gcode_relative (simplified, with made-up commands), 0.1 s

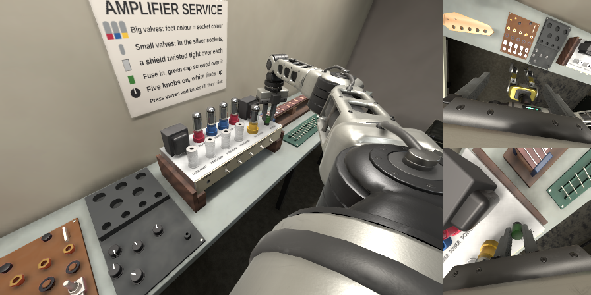R 388 -678 157, 0 0 -100, -60 -80 0, 22. L 373 154 578, 0 0 -100, 0 -100 0, 110. Base. Head -48 38. Camera 98 -64 500, 53 -59 -61, -74 -67 0

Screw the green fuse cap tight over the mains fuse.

T1 G91 G1 X0.2 Y-0.4 Z0.0 A0.0 B0.0 C0.0 S17.2
